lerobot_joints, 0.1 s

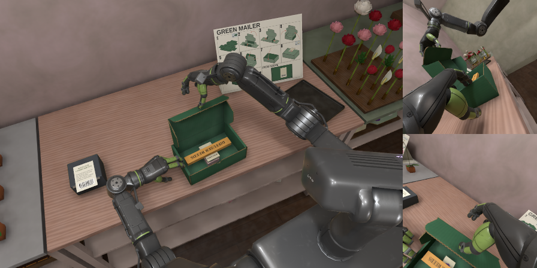R joints 76 7 -40 74 42 -86 39, 626 10 1107, 4 31 -95, 98 16 10, 66, tips 15 6 124, 24 87 125, 6 87 125, -10 40 66, -22 39 60. L joints 35 22 -6 64 99 -92 -81, 520 160 885, 6 -64 -76, -5 76 -65, 65, tips 15 -7 125, 24 -86 125, 6 -87 125, -10 -40 66, -22 -39 59. Torso joints 408. Base. Camera -9 271 1806, 55 -24 -80, -47 -88 -6
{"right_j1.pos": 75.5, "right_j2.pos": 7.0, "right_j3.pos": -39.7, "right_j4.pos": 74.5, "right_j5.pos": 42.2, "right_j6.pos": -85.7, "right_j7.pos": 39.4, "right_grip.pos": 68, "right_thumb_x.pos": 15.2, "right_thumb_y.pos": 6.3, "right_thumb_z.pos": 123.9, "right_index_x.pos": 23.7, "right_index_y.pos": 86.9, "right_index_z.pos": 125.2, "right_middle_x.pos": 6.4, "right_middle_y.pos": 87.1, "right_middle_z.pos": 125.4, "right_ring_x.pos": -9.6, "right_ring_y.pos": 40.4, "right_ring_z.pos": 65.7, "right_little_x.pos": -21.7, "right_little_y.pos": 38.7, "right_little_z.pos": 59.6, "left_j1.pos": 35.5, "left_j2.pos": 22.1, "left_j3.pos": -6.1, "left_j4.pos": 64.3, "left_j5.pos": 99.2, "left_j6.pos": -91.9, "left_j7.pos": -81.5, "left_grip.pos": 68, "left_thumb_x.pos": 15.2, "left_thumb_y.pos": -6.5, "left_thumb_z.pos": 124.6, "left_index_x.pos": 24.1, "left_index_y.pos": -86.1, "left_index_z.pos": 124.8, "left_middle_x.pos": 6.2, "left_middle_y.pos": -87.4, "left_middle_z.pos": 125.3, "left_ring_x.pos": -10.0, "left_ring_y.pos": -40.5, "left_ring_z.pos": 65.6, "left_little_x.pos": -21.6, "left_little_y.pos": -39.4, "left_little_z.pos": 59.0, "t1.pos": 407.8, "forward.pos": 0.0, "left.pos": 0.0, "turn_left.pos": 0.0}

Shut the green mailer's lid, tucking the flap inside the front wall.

{"right_j1.pos": 73.0, "right_j2.pos": 7.7, "right_j3.pos": -40.0, "right_j4.pos": 78.4, "right_j5.pos": 42.6, "right_j6.pos": -88.6, "right_j7.pos": 41.6, "right_grip.pos": 68, "right_thumb_x.pos": 15.3, "right_thumb_y.pos": 6.4, "right_thumb_z.pos": 123.9, "right_index_x.pos": 23.8, "right_index_y.pos": 86.6, "right_index_z.pos": 125.2, "right_middle_x.pos": 6.5, "right_middle_y.pos": 86.6, "right_middle_z.pos": 124.9, "right_ring_x.pos": -9.6, "right_ring_y.pos": 41.2, "right_ring_z.pos": 65.7, "right_little_x.pos": -21.5, "right_little_y.pos": 38.7, "right_little_z.pos": 59.7, "left_j1.pos": 35.3, "left_j2.pos": 22.2, "left_j3.pos": -7.0, "left_j4.pos": 63.8, "left_j5.pos": 97.4, "left_j6.pos": -91.3, "left_j7.pos": -81.1, "left_grip.pos": 53, "left_thumb_x.pos": 15.3, "left_thumb_y.pos": -6.6, "left_thumb_z.pos": 124.6, "left_index_x.pos": 24.2, "left_index_y.pos": -84.9, "left_index_z.pos": 124.8, "left_middle_x.pos": 5.1, "left_middle_y.pos": -63.1, "left_middle_z.pos": 121.2, "left_ring_x.pos": -10.0, "left_ring_y.pos": -39.8, "left_ring_z.pos": 65.2, "left_little_x.pos": -21.4, "left_little_y.pos": -39.4, "left_little_z.pos": 58.8, "t1.pos": 407.4, "forward.pos": 0.0, "left.pos": 0.0, "turn_left.pos": 0.0}
